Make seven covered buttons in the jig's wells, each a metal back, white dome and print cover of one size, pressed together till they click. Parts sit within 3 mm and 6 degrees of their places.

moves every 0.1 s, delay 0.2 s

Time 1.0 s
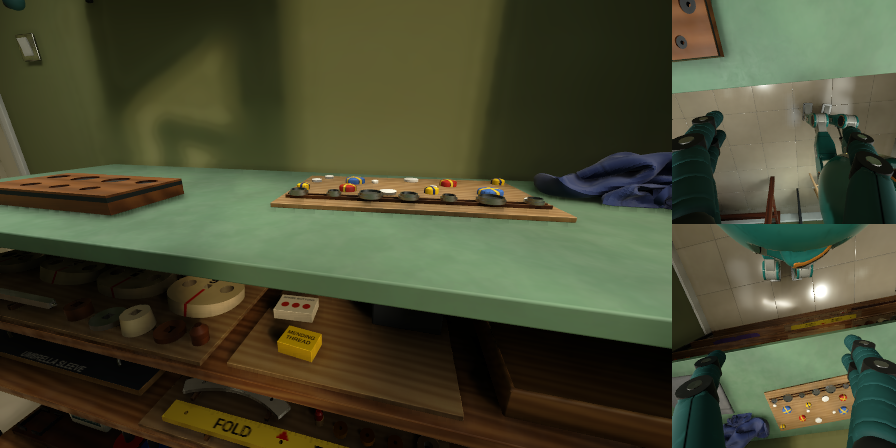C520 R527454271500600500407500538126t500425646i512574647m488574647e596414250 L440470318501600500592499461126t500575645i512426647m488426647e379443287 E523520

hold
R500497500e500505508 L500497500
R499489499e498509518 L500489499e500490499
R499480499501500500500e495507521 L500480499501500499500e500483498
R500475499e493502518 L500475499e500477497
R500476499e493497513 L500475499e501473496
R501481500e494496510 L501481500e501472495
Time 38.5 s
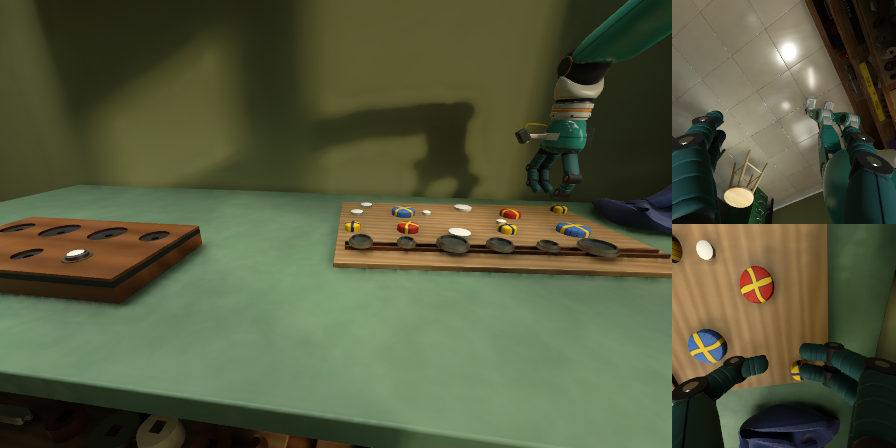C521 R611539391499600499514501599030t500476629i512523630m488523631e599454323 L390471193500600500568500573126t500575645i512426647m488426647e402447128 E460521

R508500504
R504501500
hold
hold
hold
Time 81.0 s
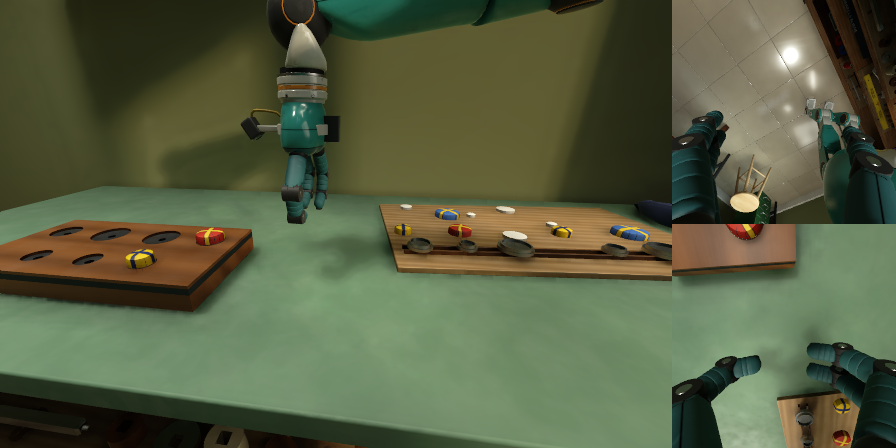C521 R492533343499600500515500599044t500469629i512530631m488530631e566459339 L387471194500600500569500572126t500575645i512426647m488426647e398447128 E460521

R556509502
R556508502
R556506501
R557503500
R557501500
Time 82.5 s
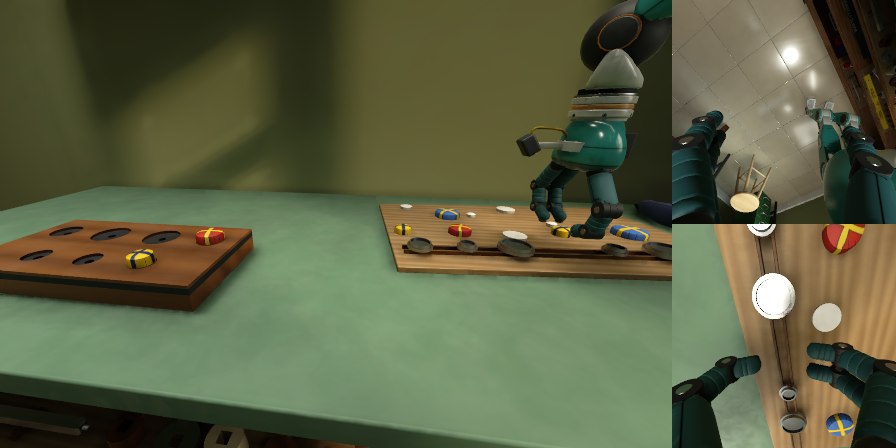C521 R584537341500600500514500599044t500469629i512530631m488530631e610430291 L387471194500600500569500572126t500575645i512426647m488426647e398447128 E460521

R553501496
R547501496
R538502496
R527502497
R517501498
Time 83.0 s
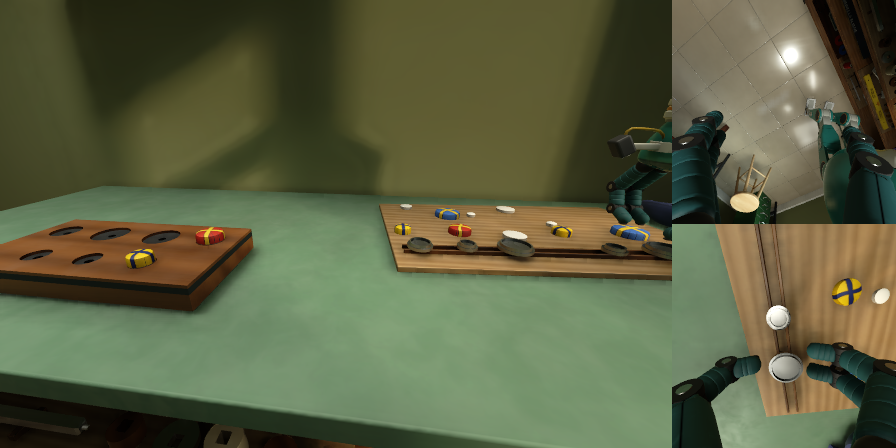C521 R610538339500600500514500599044t500469629i512530631m488530631e614430283 L387470194500600500569500572126t500575645i512426647m488426647e398447128 E460521

R508500499
R502500500
hold
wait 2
R500505500
R500510500
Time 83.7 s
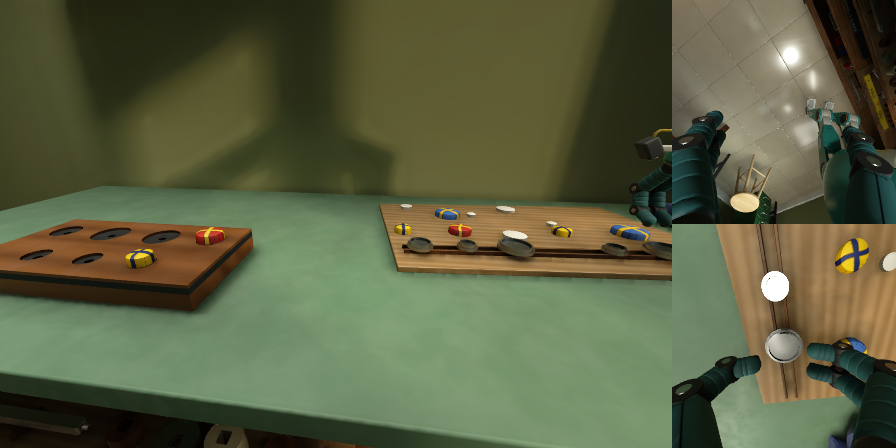C521 R615538339500600500514500599044t500469629i512530631m488530631e614430282 L387470194500600500569500572126t500575645i512426647m488426647e398447128 E460521

R500512500
R499512500
R499509500
R500505500t500506500i500496500m500496500
R500503500t500507500i500495500m500495500
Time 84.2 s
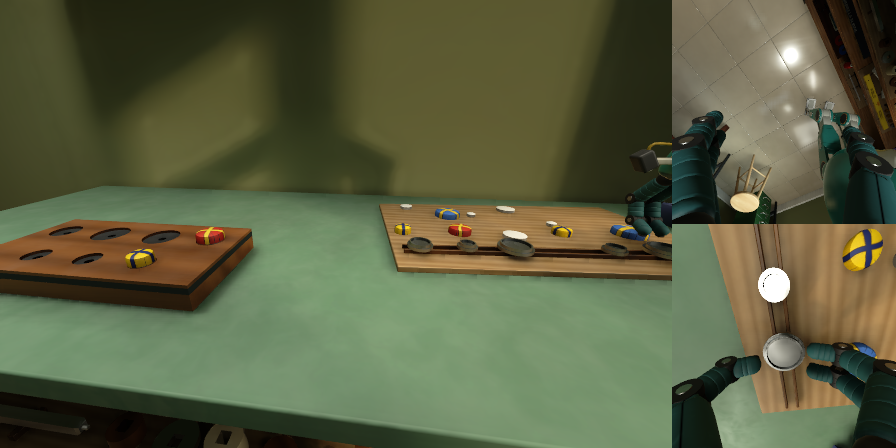C521 R615543338500600500514500599044t500469629i512530631m488530631e614432285 L387470194500600500569500572126t500575645i512426647m488426647e398447128 E460521

R500502500i500495500m500495500
Ri500495500m500495500
Rt500497500i500499500m500499500
Rt500499499i500499499m500498499
Rt500501499i500498499
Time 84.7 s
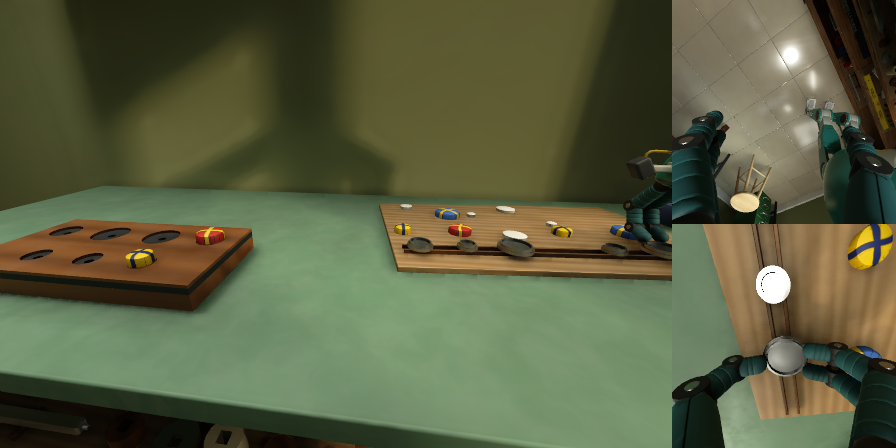C521 R615544339500600500514500599035t500473630i512525631m488525631e614432286 L387470194500600500569500572126t500575645i512426647m488426647e398447128 E460521

Rt500503499i500497499m500497499
R500495500t500503499
R498489500t500504499i500497499m500496499
R491483500i500496499
R481480502t500505499m500495499
R467484503t500506498i500495499
